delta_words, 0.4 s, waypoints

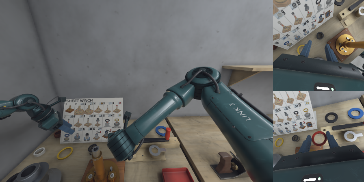R -59 353 344, -9 64 76, 99 0 11, 50. L -339 335 373, 36 87 34, 69 -1 -72, 46. Base. Head -18 19. Camera 541, 0 33 94, 100 0 0

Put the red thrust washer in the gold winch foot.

R left 78 up 73 near 80 ccw 14 close 10 L right 0 B500500500
